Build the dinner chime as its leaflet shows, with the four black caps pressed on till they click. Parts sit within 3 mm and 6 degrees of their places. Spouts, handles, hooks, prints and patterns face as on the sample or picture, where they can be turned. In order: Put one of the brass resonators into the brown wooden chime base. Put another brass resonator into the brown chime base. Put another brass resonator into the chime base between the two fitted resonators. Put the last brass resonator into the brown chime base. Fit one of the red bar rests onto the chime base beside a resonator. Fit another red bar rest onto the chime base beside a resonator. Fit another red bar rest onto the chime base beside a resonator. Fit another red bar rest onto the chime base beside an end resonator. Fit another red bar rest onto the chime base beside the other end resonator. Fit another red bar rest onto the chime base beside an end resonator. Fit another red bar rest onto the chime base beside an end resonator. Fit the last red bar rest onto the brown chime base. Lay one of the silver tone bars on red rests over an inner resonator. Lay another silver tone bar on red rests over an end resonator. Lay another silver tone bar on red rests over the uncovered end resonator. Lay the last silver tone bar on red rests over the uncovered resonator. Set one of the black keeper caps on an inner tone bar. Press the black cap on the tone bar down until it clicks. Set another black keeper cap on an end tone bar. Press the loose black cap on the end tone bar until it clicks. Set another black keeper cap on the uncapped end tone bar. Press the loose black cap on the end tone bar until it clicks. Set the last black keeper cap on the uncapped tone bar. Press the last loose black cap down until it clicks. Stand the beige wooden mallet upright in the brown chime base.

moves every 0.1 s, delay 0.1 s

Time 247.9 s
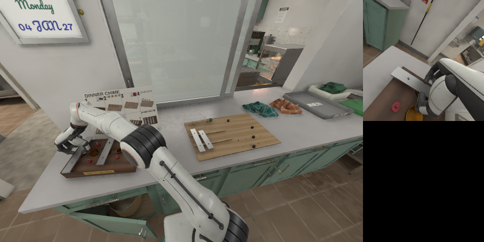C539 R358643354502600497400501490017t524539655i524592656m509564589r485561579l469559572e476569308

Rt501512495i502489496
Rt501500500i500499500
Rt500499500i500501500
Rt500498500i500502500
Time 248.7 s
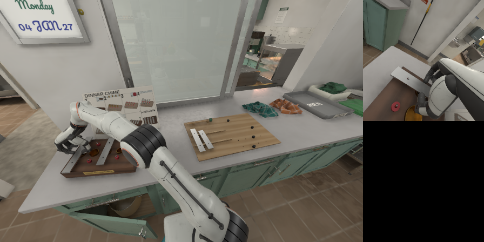C539 R359642354502600497400501490023t523536655i524596657m509564589r485561579l469559572e476569307

R501481499m500500508r500497510l501497508
R502476499m500500508r500499506l500499505
R501479499m500499507r500500505l501500504
R501485499t501500500m500499506r500500503l501500502
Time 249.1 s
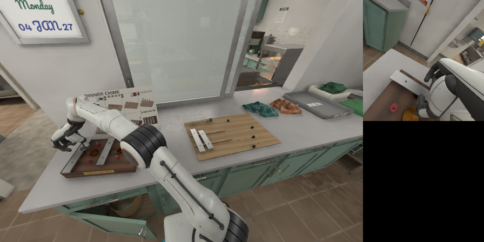C539 R359634354501600497400501490028t523532655i523601657m509563600r486558589l469556580e476568307

R501493499r500500503l501500502
Rm500500502l500500502
Rr500499502l500500502
hold
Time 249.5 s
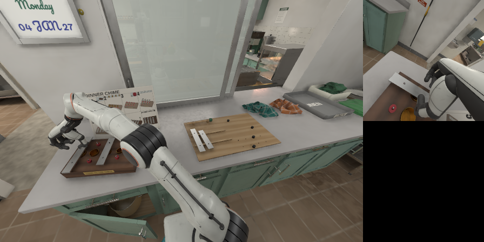C539 R358632354502600497400501490028t524532655i523601657m509562605r486558592l469556583e476568307

hold
Rt500497505i500505507m500500506
Rt500485516i501520518m499502528
Rt500468521i504536520m498531559l501499501
Rt500462515i509535513m499576563r500500501
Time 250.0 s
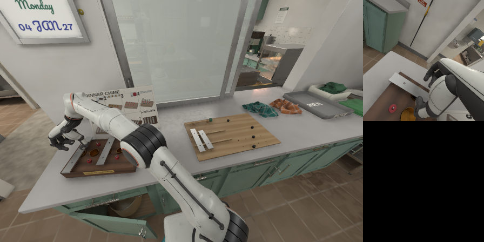C539 R358632354502600497400501490057t524516671i524623675m507566637r486557593l469556584e476568307

Rt500469504i508525502m501574540
Rt498485499i506510499m502555512
Rt498493498i503504499m502523500
hold
